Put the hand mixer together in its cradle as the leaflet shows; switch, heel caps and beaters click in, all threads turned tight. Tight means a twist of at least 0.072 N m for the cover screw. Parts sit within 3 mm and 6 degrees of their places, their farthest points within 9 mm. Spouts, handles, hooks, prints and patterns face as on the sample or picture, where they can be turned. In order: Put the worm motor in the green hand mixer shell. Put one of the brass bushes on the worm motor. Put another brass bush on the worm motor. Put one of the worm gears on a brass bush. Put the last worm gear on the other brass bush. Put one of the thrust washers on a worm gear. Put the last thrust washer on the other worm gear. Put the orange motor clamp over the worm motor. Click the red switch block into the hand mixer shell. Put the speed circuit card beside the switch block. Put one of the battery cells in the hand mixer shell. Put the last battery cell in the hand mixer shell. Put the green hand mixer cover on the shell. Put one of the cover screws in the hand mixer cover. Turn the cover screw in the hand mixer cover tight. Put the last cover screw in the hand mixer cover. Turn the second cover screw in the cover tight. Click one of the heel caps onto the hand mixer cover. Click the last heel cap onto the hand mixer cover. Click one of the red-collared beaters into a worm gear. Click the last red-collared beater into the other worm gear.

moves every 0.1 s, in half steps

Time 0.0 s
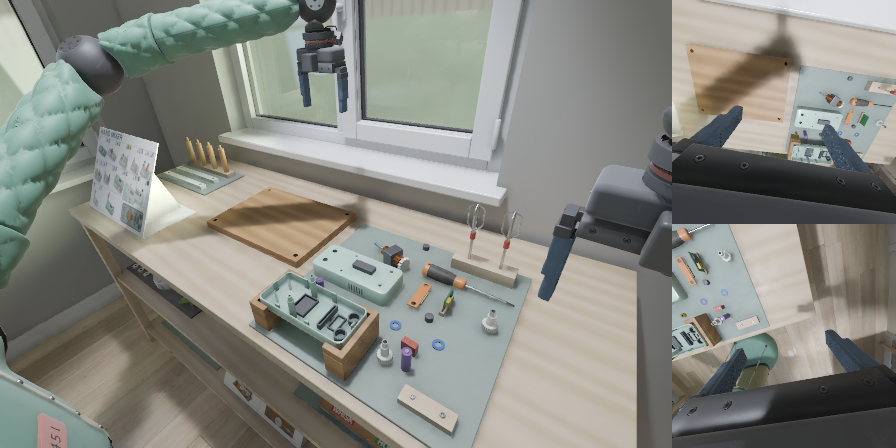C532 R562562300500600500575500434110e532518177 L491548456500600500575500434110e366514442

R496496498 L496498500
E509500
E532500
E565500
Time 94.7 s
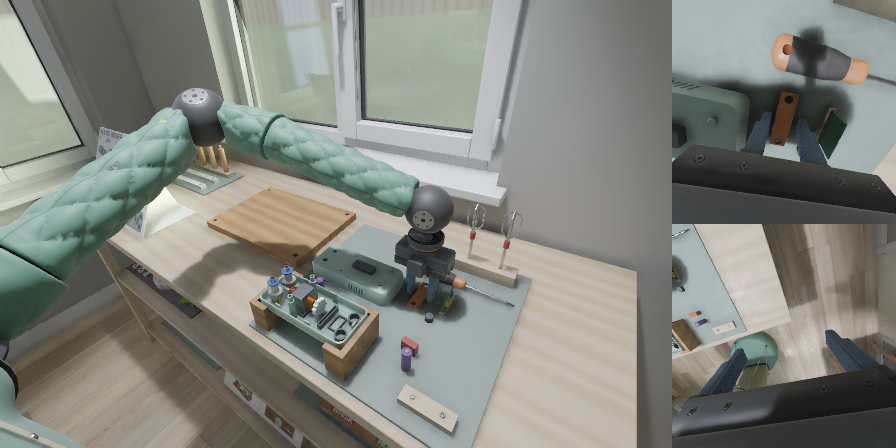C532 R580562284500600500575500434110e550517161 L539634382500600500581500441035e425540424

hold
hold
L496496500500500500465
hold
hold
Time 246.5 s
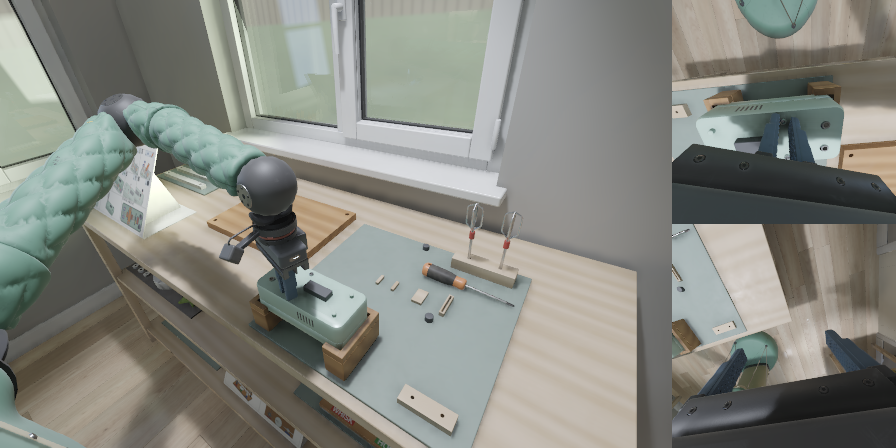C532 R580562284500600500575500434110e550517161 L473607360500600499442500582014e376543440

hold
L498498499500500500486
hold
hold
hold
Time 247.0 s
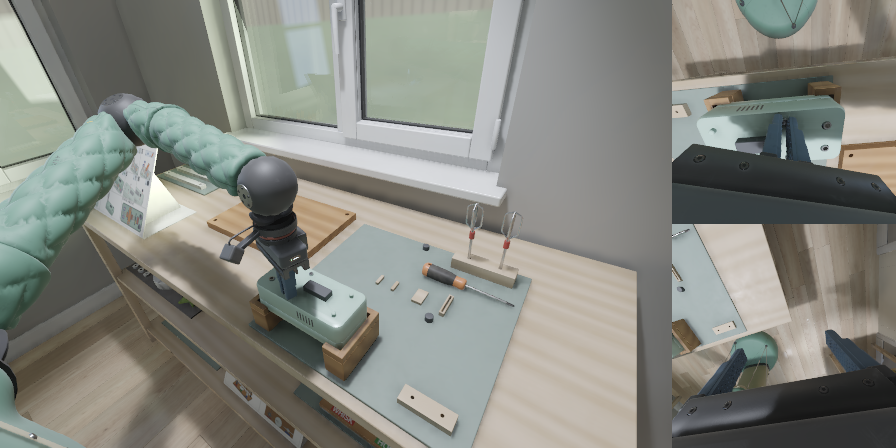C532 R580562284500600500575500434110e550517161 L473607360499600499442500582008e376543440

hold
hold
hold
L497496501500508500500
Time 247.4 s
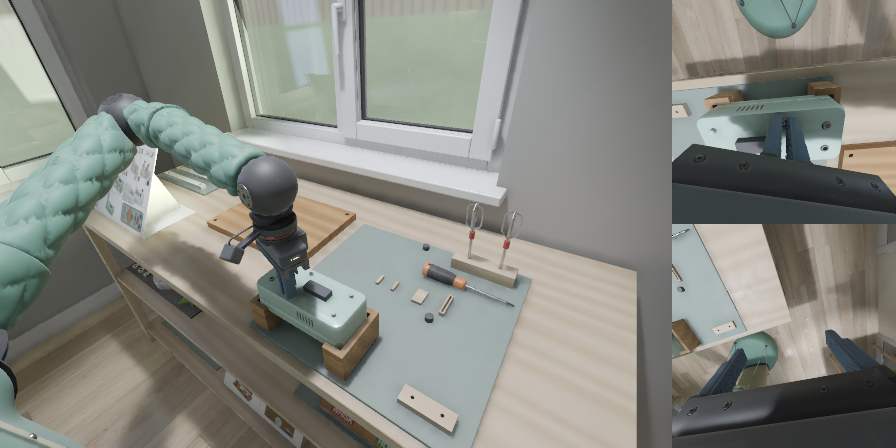C532 R580562284500600500575500434110e550517161 L473607360500600499442500582008e376543440

L497496501500518500500
L497496501500528500500
L497498501500500500500
hold
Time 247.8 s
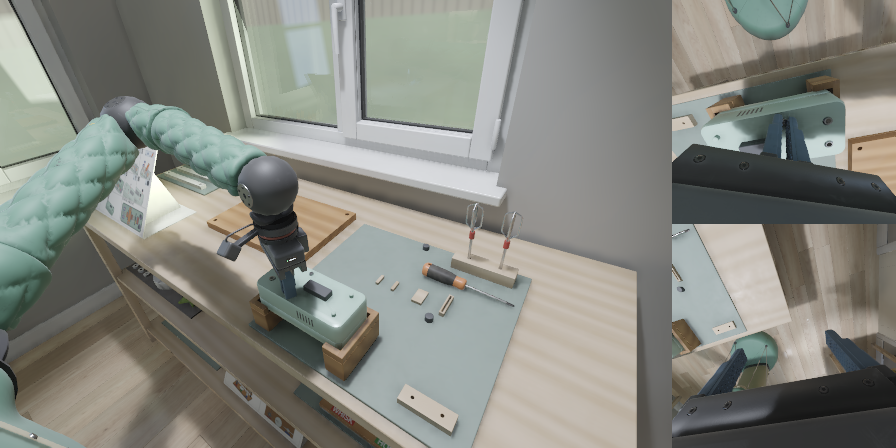C532 R580562284500600500575500434110e550517161 L473607360499600499451500587007e376544440

hold
hold
hold
L496498498500498500510
L496498498500498500508
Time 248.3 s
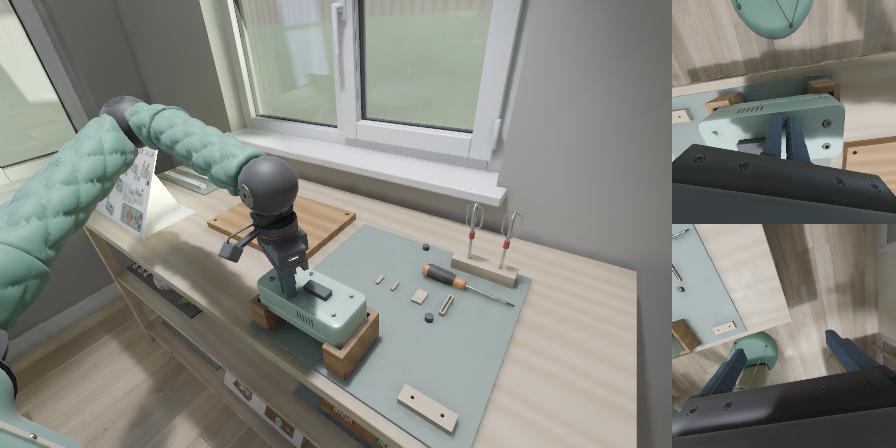C532 R580562284500600500575500434110e550517161 L473607360499600499447500585011e376544440

hold
hold
hold
hold
L499484502500498500506
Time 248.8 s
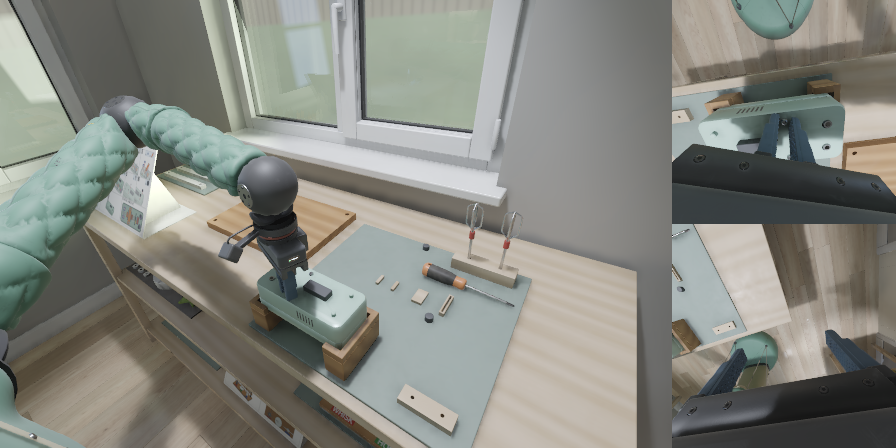C532 R580562284500600500575500434110e550517161 L473607360499600499447500585016e376544440

L502470505500494500500e504484493
L518458518500484500500
L539460533501474498500
L563482552500464500500e527496496
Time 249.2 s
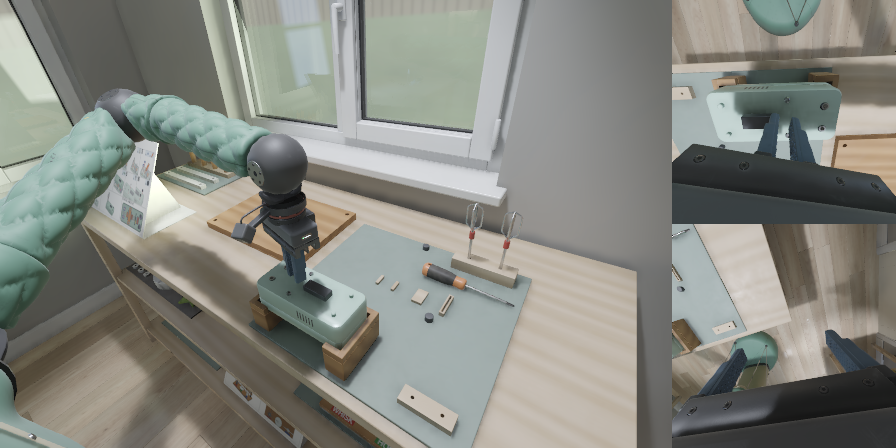C532 R580562283500600500575500434110e550517161 L479600365500600499435500576016e376540439

L576506566500456500500e538504497
L581520570501452498500e542510497
L581524570501448498500e547512497
L581526570501444498500e552514495
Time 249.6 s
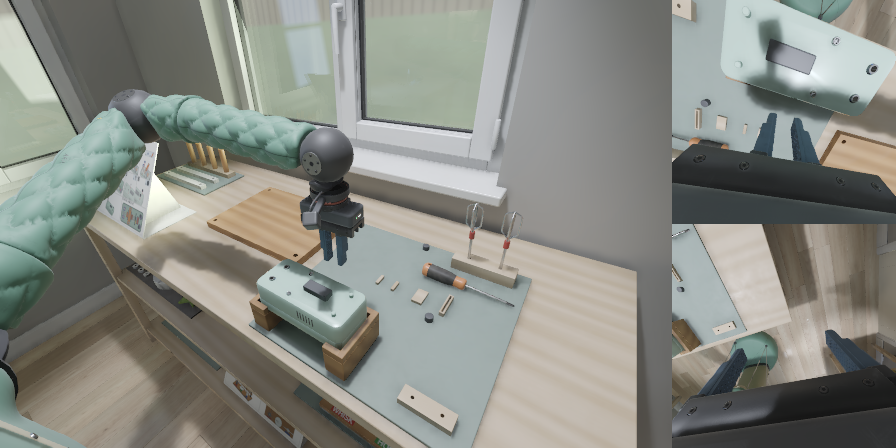C532 R580562284500600500575500434110e550517161 L496604380499600499412500548022e384541438

L581526570501442498500e553512493
L581526570503440499500e556512492
L583524571503438499500e561512491
L583524571503438499500e564512488
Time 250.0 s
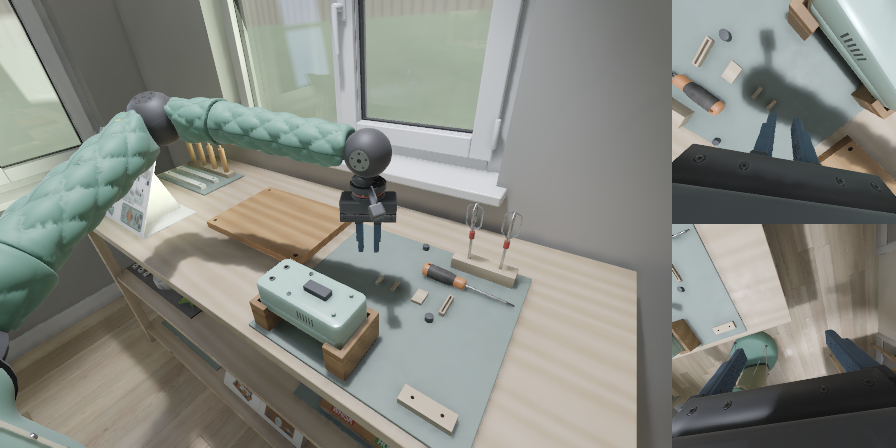C532 R580562284500600500575500434110e550517161 L514610395499600499400499507022e394542437

L582526569501440498500e565516486
L581526570501440498500e568520485
L581526570501442498500e572520483
L582524569503446499500
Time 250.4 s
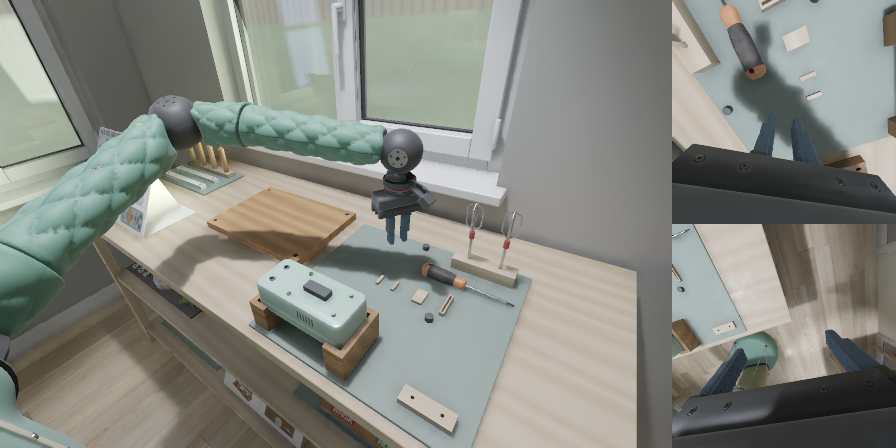C532 R580562284500600500575500434110e550517161 L531616409499600499406499465022e406545434

L580526568503448499500
L580526568503452499500e581530474
L573528564501460498500e576532474
L560530551501468498500e568536476
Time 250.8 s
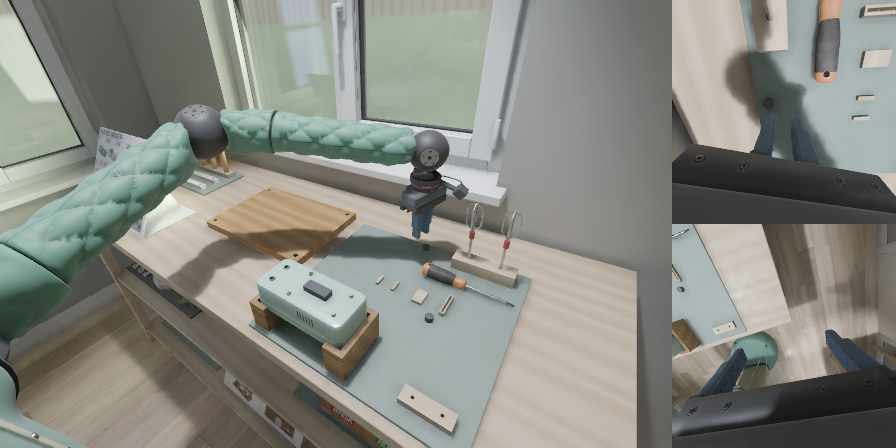C532 R580562284500600500575500434110e550517161 L548622423499600499422499437022e421549429

L538534535501478498500e551538483
L520530519503488499500e536528487
L504522506
L498510499501500498500
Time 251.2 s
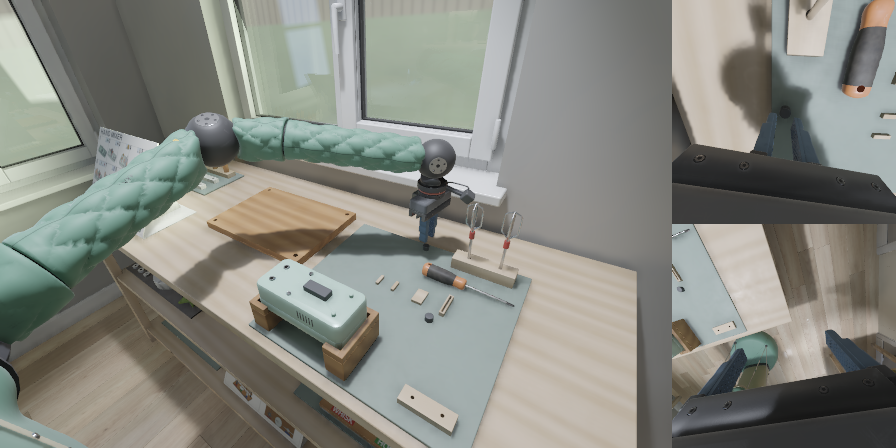C532 R580562284500600500575500434110e550517161 L552628426499600500427500431022e426553427

hold
L498500499
L498498499
hold
hold
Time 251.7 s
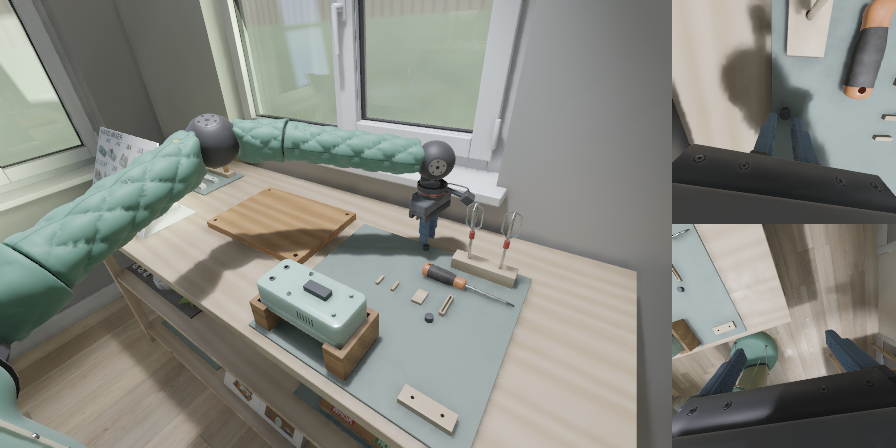C532 R580562284500600500575500434110e550517161 L552628426500600500427500432022e426554428

hold
hold
L497498501500500500509
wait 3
L496496498
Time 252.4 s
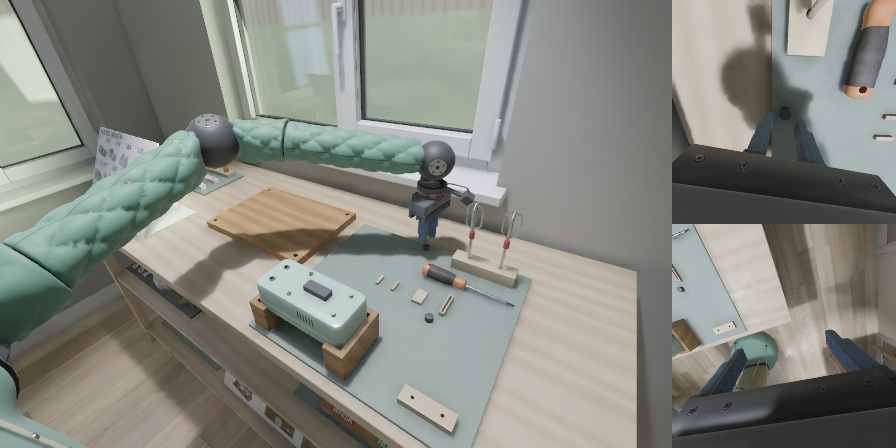C532 R580562284500600500575500434110e550517161 L552629426500600500427500432031e426554428

hold
L498500499
L496508498
L496518498
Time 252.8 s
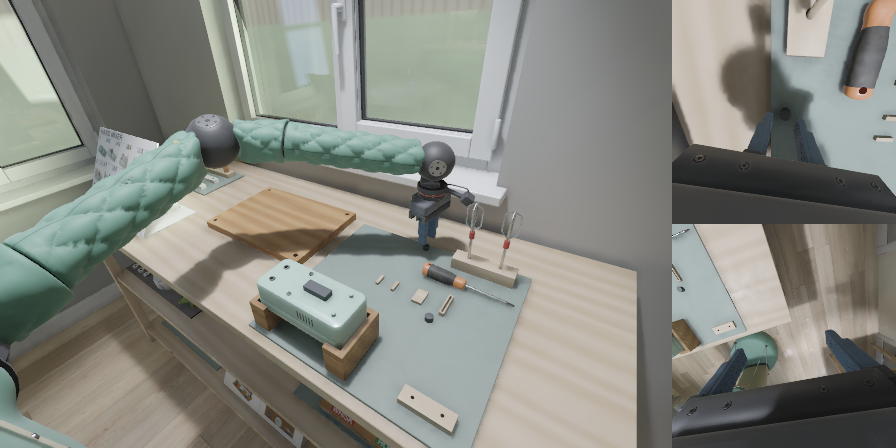C532 R580562284500600500575500434110e550517161 L552630426500600500427500432031e426554428

L496524498
L496526498
L496518498
L497508501
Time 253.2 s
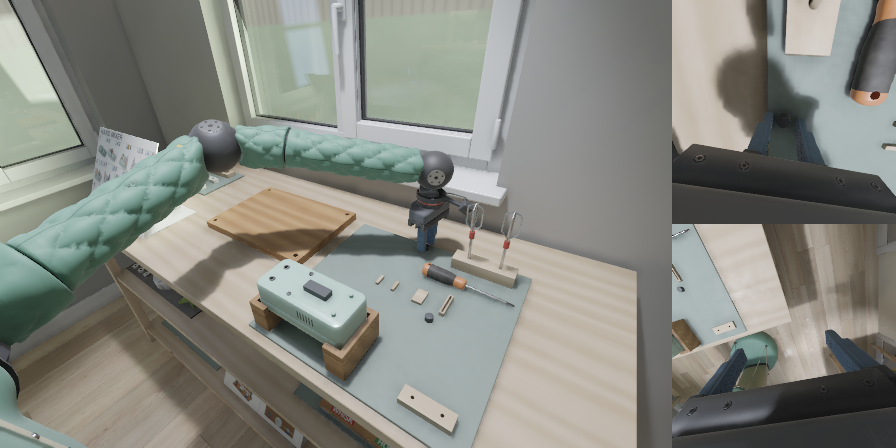C532 R580562284500600500575500434110e550517161 L552635426500600500427500432031e426557428

hold
L498498499
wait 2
L497496501501500498469
hold
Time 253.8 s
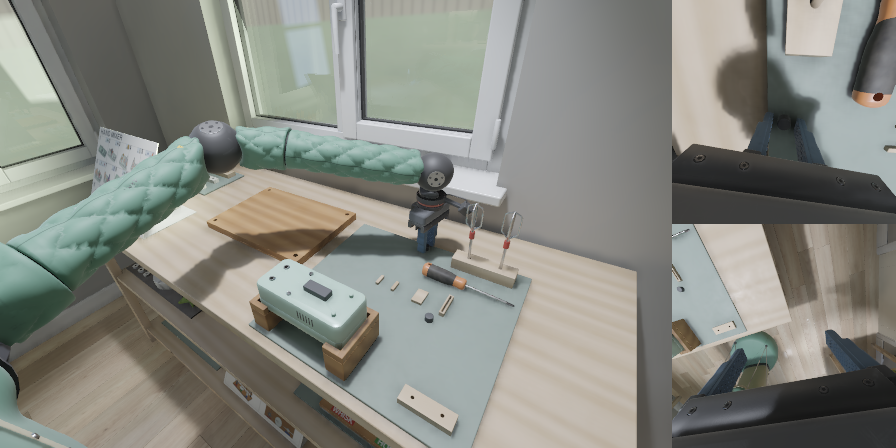C532 R580562284500600500575500434110e550517161 L552635426500600500427500432031e426558428

hold
hold
hold
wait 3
L495486497500498500500
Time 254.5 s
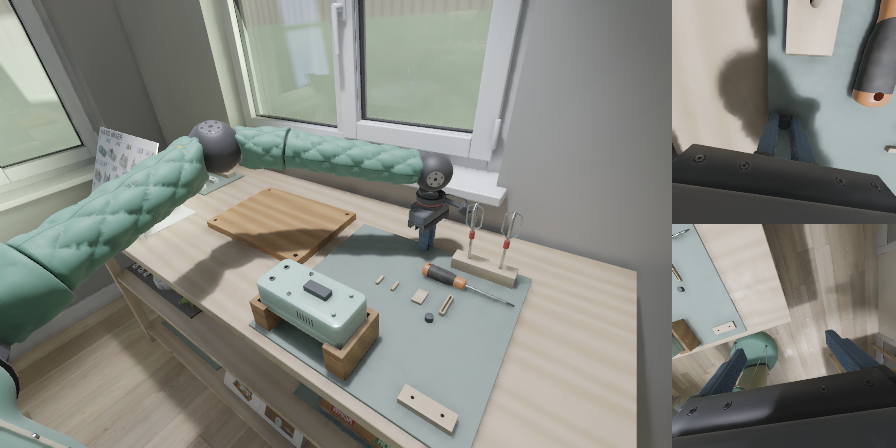C532 R580562284500600500575500434110e550517161 L552635426500600500427501431017e426558428

L491472491500492500500e510492494
L480460474500482500500e497478496
L465454455500472500500e484468501
L449454436500460500500e474460502
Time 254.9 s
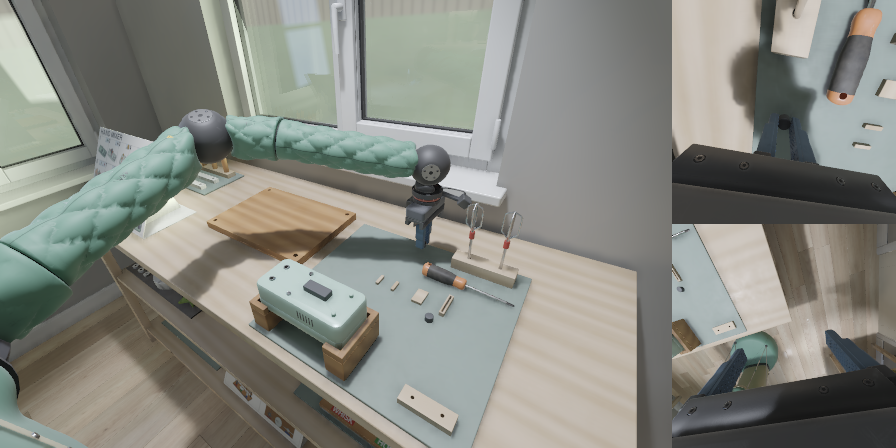C532 R580562284500600500575500434110e550517161 L547627419500600501439501421017e423552429

L442454424497452501500e472458502
L441456418497446501500e473460500
L441456418499440502500e474460498
L439458417499436502500e476456494
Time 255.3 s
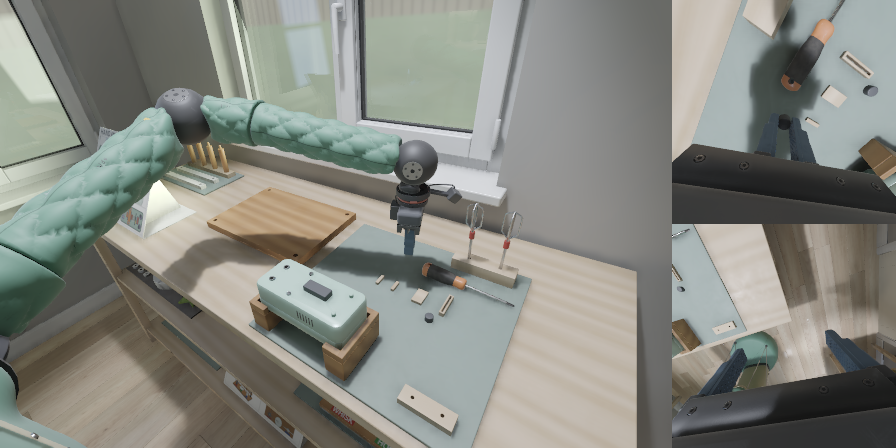C532 R580562284500600500575500434110e550517161 L535619402500600501475501403017e414540429

L438458419497432501500e476450490
L439456417498432499500e478446486
L439456417499432502500e480448486
L439454417499432502500e482446482
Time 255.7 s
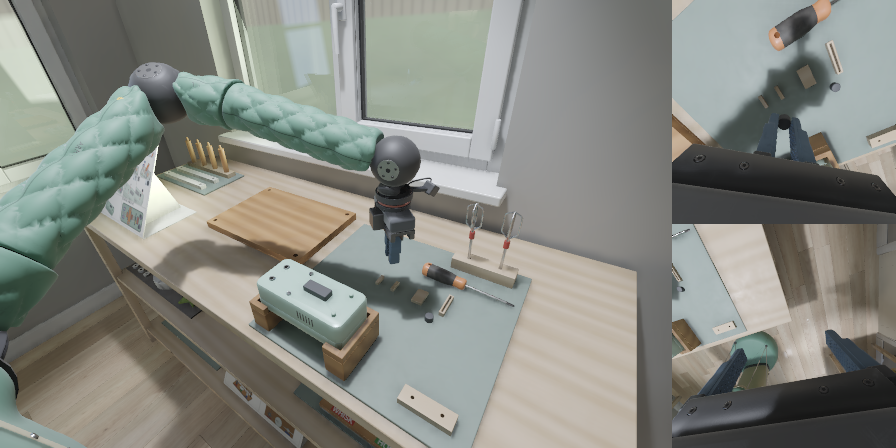C532 R580562284500600500575500434110e550517161 L522610385500600500525500403017e407528427

L441456418497434501500e481446479
L439458417498438499500e481444475
L438458419500440500500e482444473
L442460421499446502500e487448473
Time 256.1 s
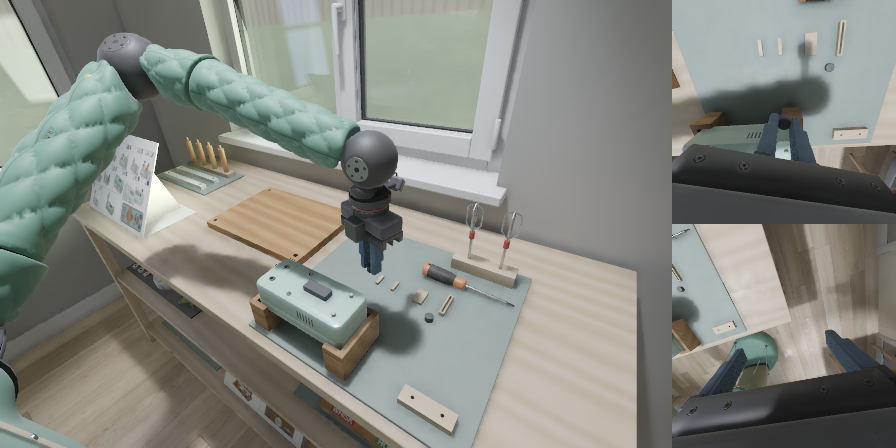C532 R580562284500600500575500434110e550517161 L510602368500600500564500423017e401514422

L445464427499454502500e489452472
L455482439498466499500e497466479
L465500453498476499500e503482486
L480512477
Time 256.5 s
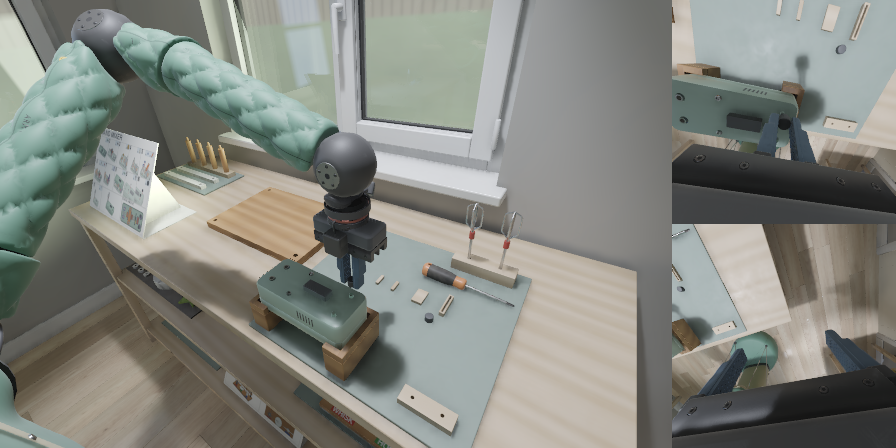C532 R580562284500600500575500434110e550517161 L502600356500600500580500440017e397505417

L492516494499496502500
L497508501
L498504499
hold
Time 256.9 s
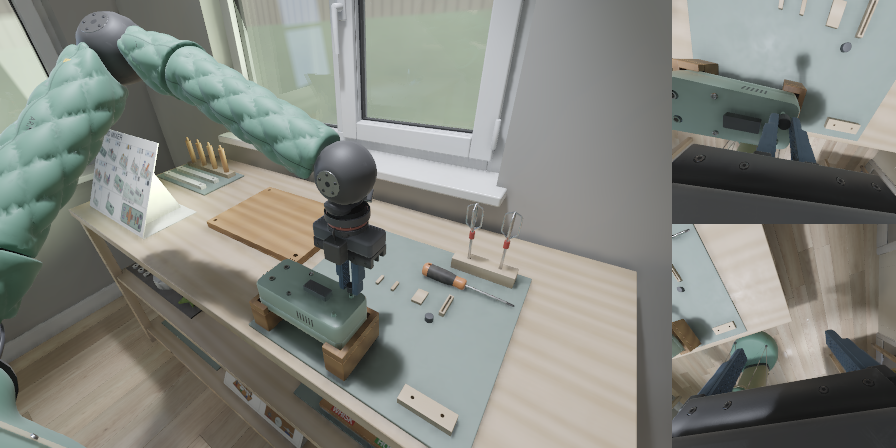C532 R580562284500600500575500434110e550517161 L502602356499600499580500440017e398506417

hold
hold
hold
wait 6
L495498502501500498500
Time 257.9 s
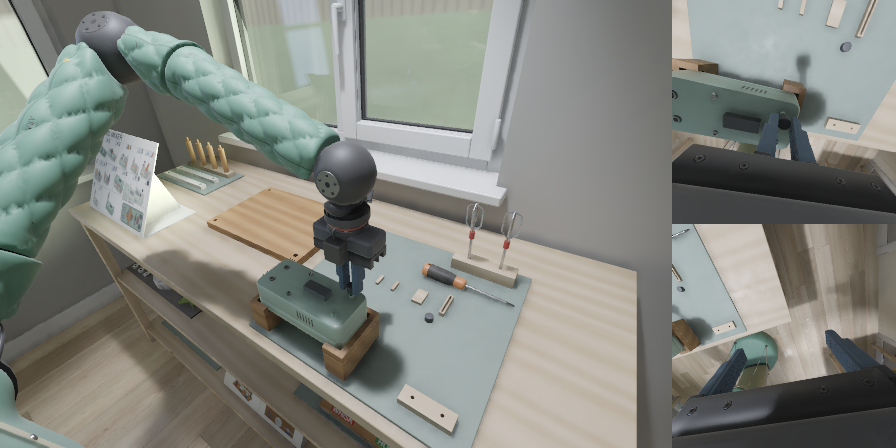C532 R580562284500600500575500434110e550517161 L502602356499600499580500440017e399506417

L495502502
L495504502501500498500
L497506501
L497508501
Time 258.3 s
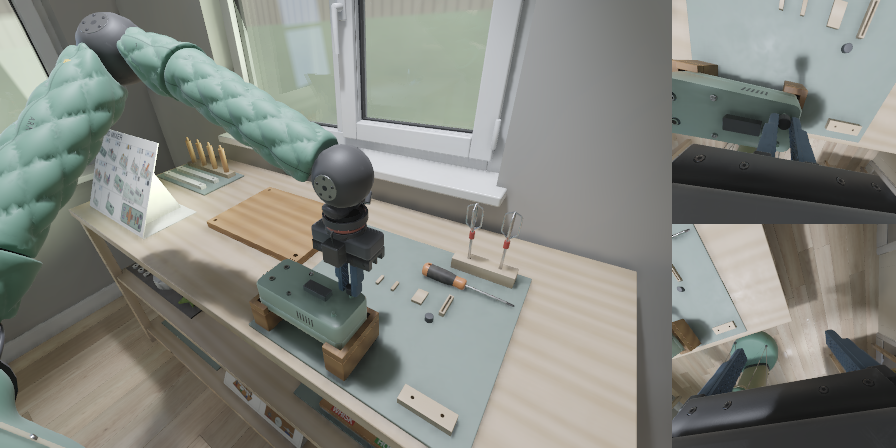C532 R580562284500600500575500434110e550517161 L501603356500600500580500440017e398506417

L498508499
L498508499
L497508501
L497508501
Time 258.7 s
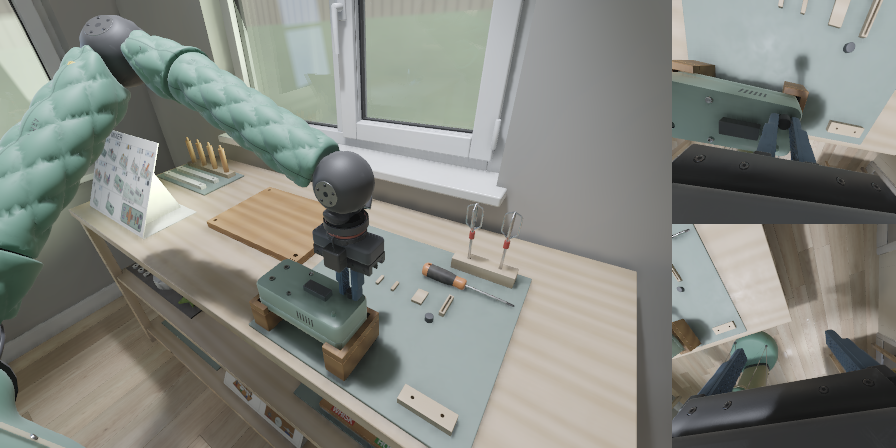C532 R580562284500600500575500434110e550517161 L501606357500600500580500440017e399507418

L497508501
L498508499
L496512498
L496516498
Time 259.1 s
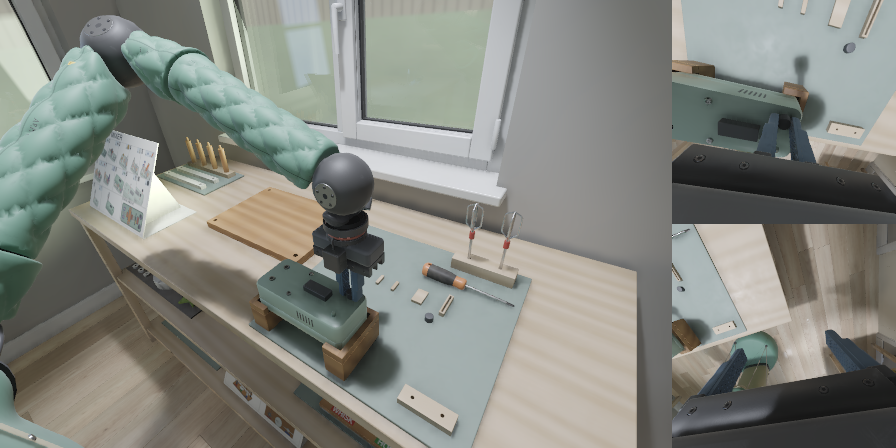C532 R580562284500600500575500434110e550517161 L501606357501600500580500440017e399508418

L496520500
L497524501
L497526501e519512503
L497498501500500500500e508506502
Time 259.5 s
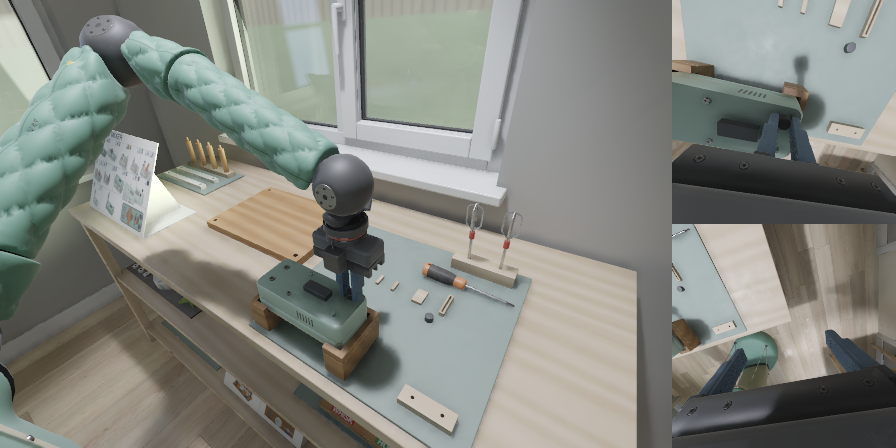C532 R580562283500600500575500434110e550517161 L501606356501600500580500440017e400508418

hold
hold
hold
hold
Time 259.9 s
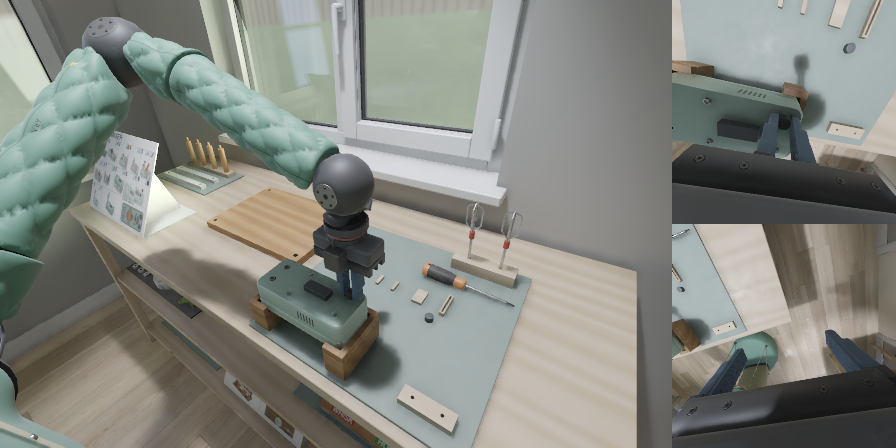C532 R580562284500600500575500434110e550517161 L502606357501600500580500440017e399508418

hold
L496498498500500500510
L496498498500500500508
hold
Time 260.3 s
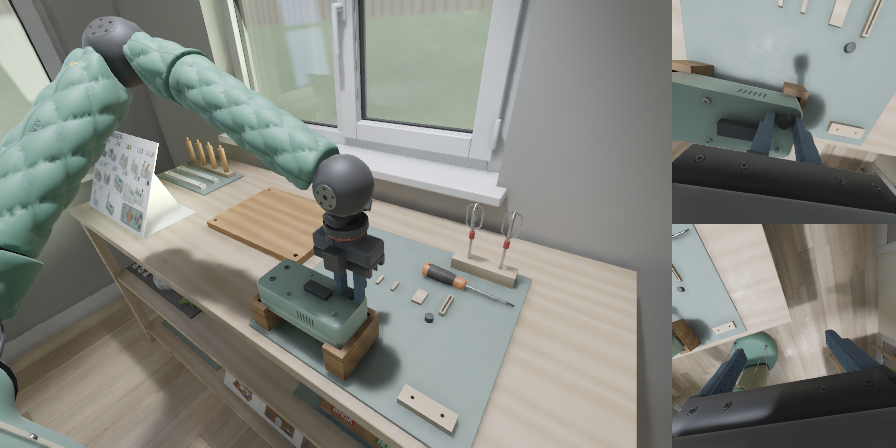C532 R580562284500600500575500434110e550517161 L501607356501600500580500440027e400508418

hold
hold
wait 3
L497486501500500500506
L499474502
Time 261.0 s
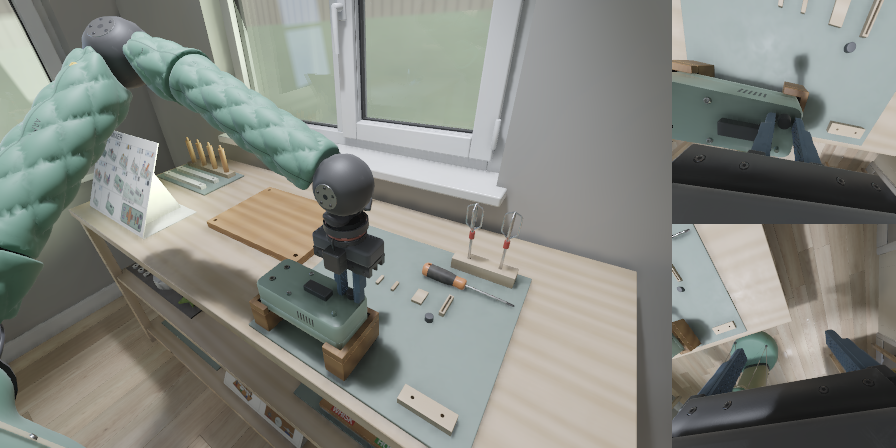C532 R580562284500600500575500434110e550517161 L501606357500600500580500440025e399508418

L508458502501500498500
L522456505
L550486512e543510490
L573526519e571528493
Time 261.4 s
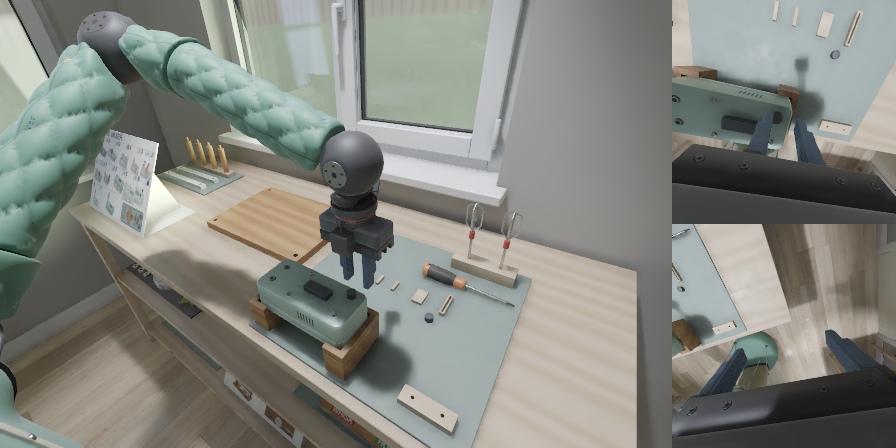C532 R580562283500600500575500434110e550517161 L507599358501600501580499440031e401507417

L583552522e584540493
L582556524e583546495
L579556522500500500500e581552494
L577556521e581554492
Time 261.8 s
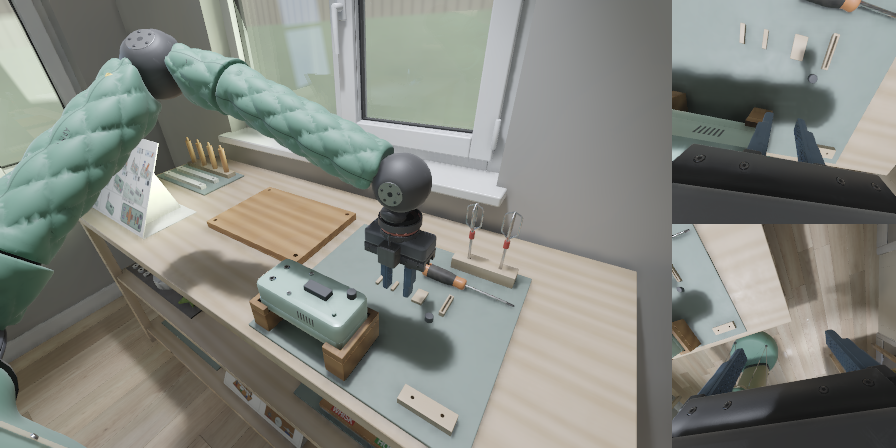C532 R580562284500600500575500434110e550517161 L525611363500600500580500440031e417515415

L571556518e574554491
L565554517e570552491
L546550512e555546494
L529544508e543540495
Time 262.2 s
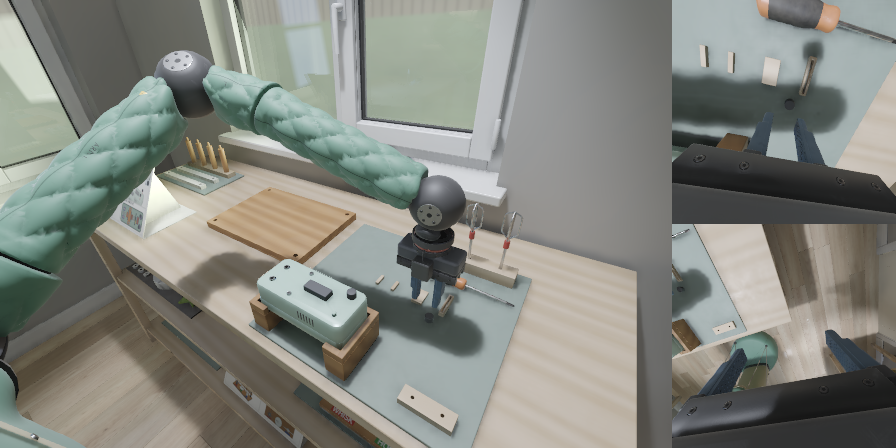C532 R580562284500600500575500434110e550517161 L539623366500600500580500440031e429524414

L512532504e528530498
L502520501e518522500
L498508499e513516500
Le512514499
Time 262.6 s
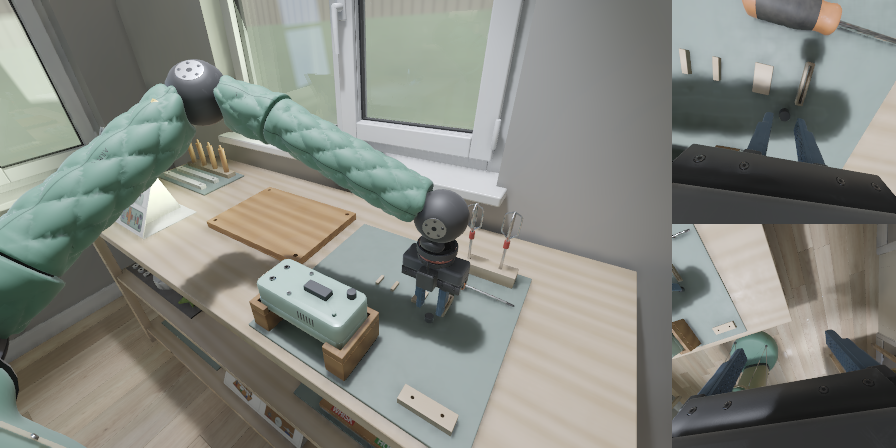C532 R580562284500600500575500434110e550517161 L540628367500600500580500440031e432527414

L498498499
hold
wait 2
L496504498
L496512498498500499500
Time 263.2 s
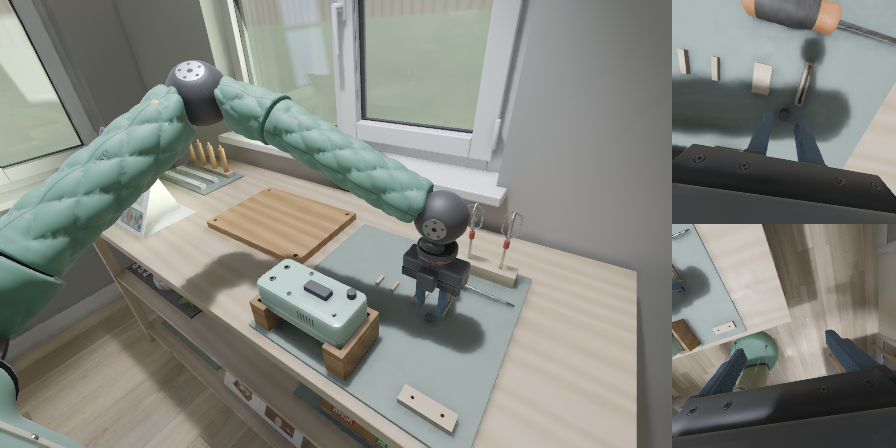C532 R580562284500600500575500434110e550517161 L541629367501600500580500440031e432527414

L496522498
L498526499
L498522499499500502500e520518497
L498514499
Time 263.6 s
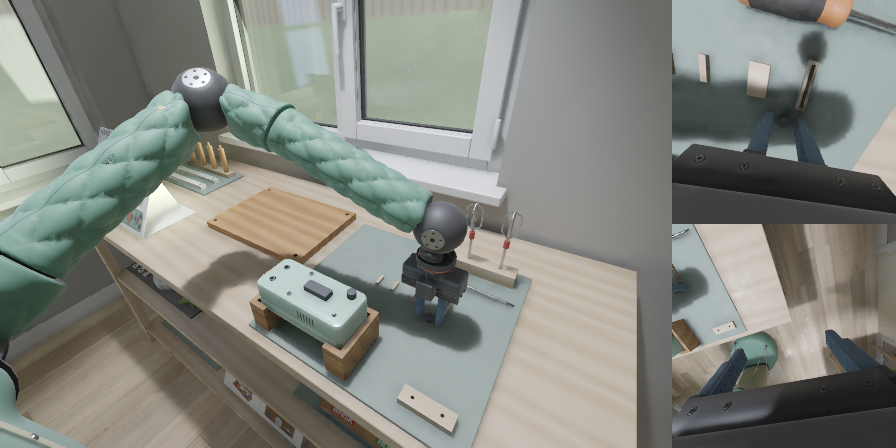C532 R580562284500600500575500434110e550517161 L541634366501600499580499440031e433530414

hold
hold
L497496501
hold
L497498501501500498469
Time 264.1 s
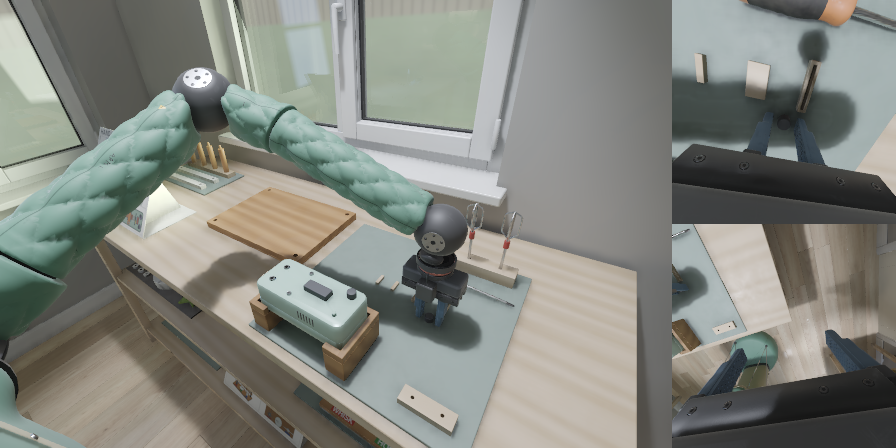C532 R580562284500600500575500434110e550517161 L541635366500600499580500440031e434530414

hold
hold
hold
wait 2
L498484499
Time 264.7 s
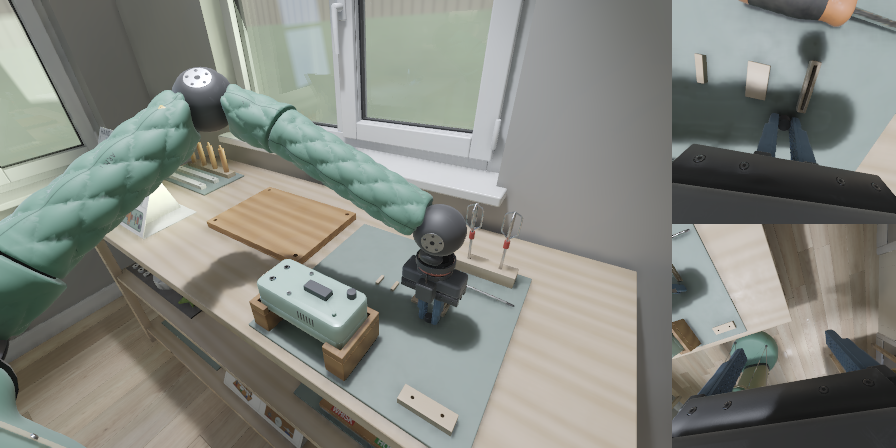C532 R580562284500600500575500434110e550517161 L541635366500600500580499440016e434530414

L496468498
L492444498
L485426495e488474494
L472410488e477462493
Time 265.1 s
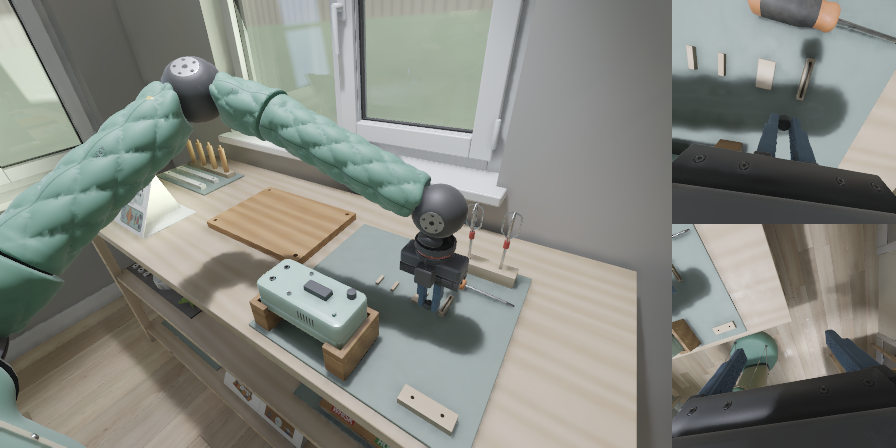C532 R580562284500600500575500434110e550517161 L539625366501600500580499440016e430525414

L456406480e466456496
L435418474499500502500e454458501
L419434465e449460503
L409446463e446464504
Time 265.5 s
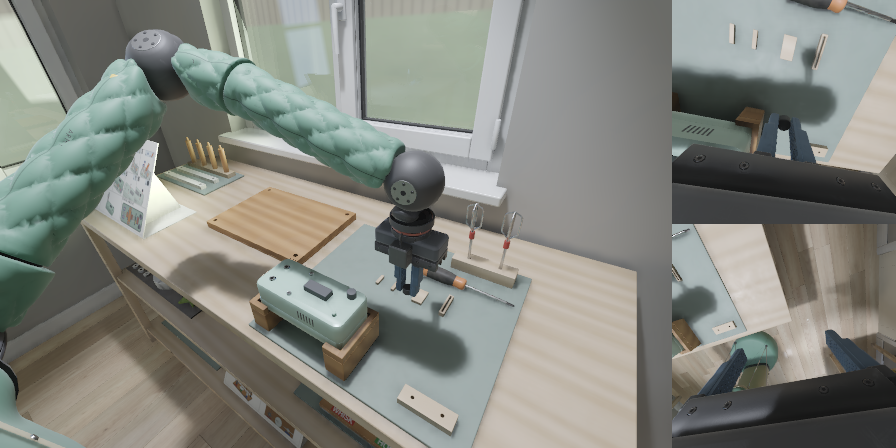C532 R580562284500600500575500434110e550517161 L525607360501600500580499440016e419514414

L407450462e446466504
L407452462e446470504
L405454458e445470503
L410462461e450474501
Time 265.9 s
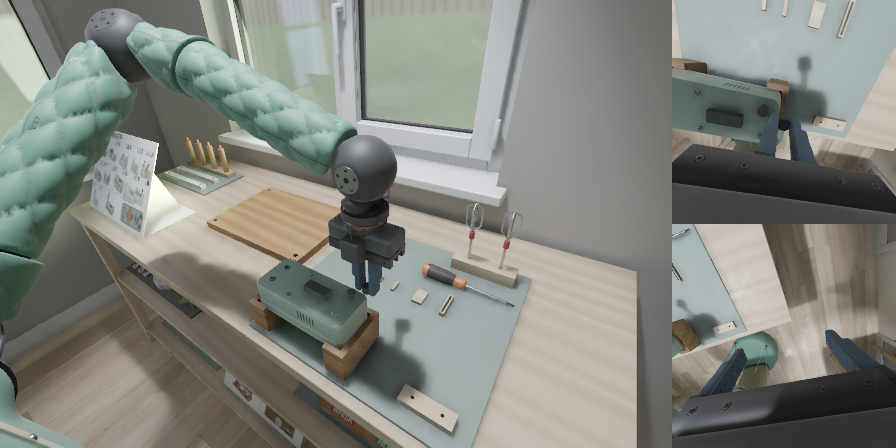C532 R580562284500600500575500434110e550517161 L506598351500600500580500440016e405505414

L413472463
L435498474
L457522483
L479530492
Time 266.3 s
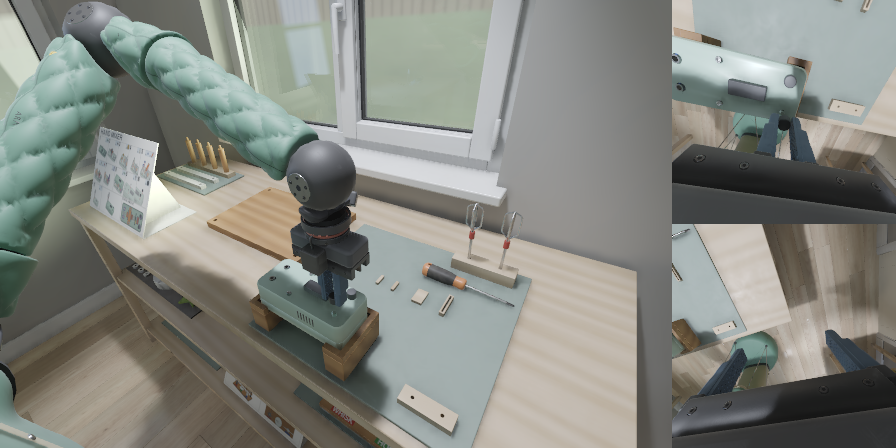C532 R580562283500600500575500434110e550517161 L495598347500600500580500440016e396503415

L493524496
L498512499
hold
L496498500
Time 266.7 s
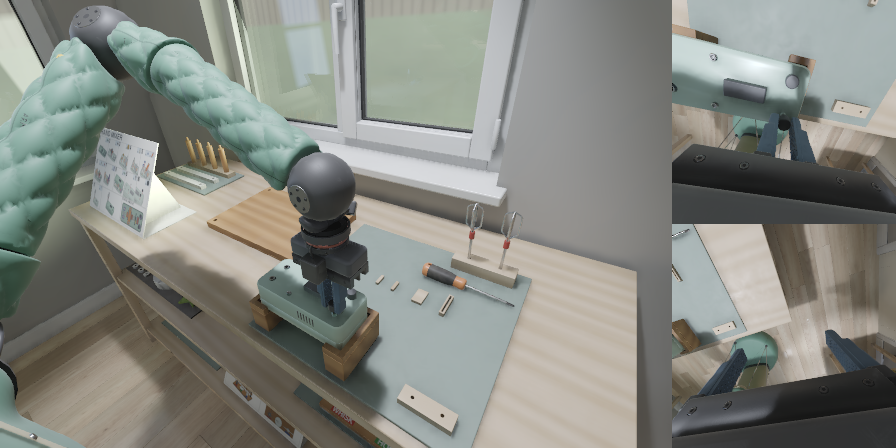C532 R580562284500600500575500434110e550517161 L494602346500600499580500440016e398504416

hold
hold
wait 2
L497502501503500499500
L497506501
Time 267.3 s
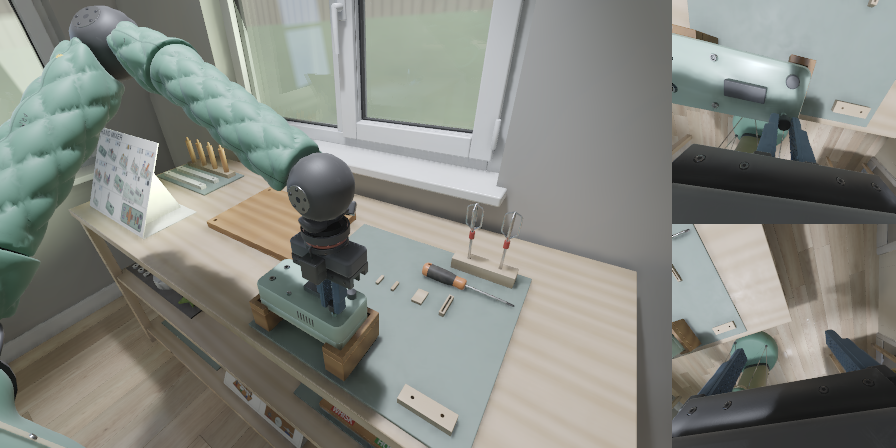C532 R580562284500600500575500434110e550517161 L494602346500600500580500440016e398504416

L497508501
L497510501e512506499
L497510501
L496508498
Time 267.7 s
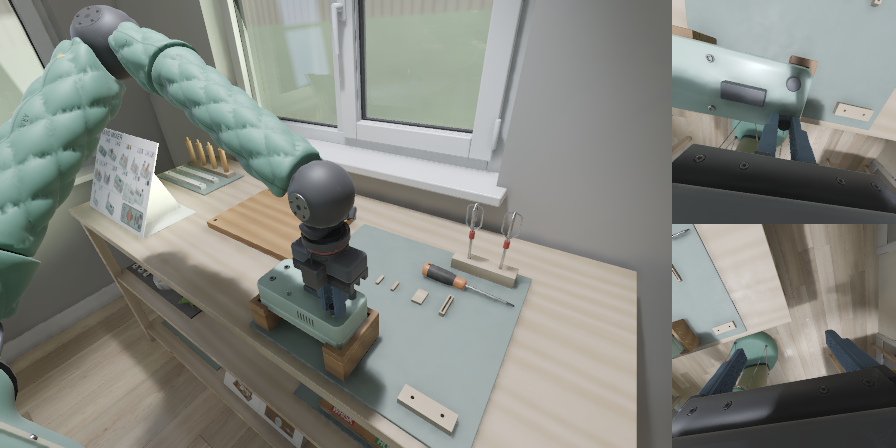C532 R580562284500600500575500434110e550517161 L494605347500600501580500440016e399504415

L496510498
L498510499
L497510501
L497512501
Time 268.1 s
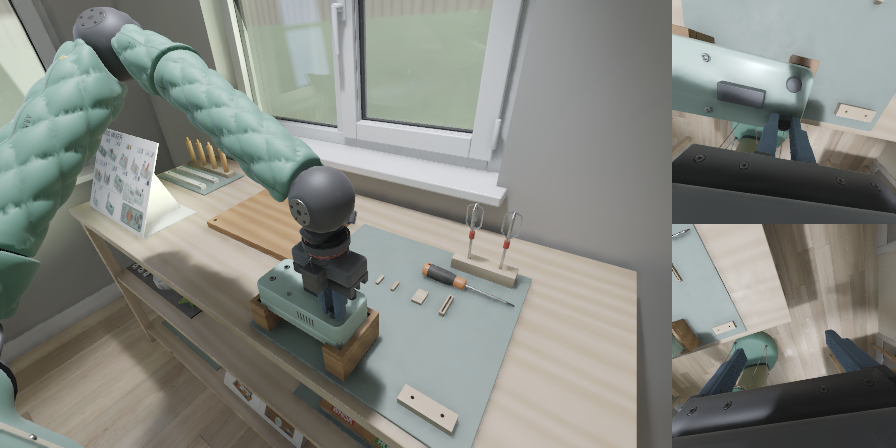C532 R580562284500600500575500434110e550517161 L494606346500600501580500440016e399505416

L497518501
L497522501
L497526501
L497498501
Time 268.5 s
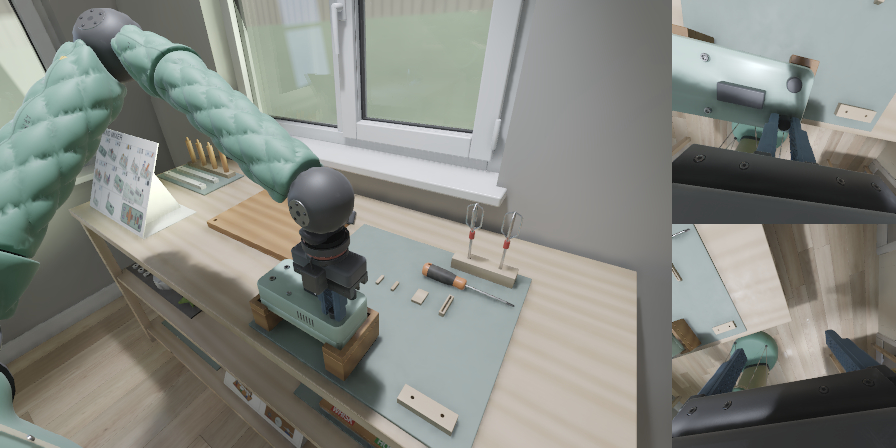C532 R580562283500600500575500434110e550517161 L494607346500600501580500440017e400505416

hold
L498498499
hold
hold
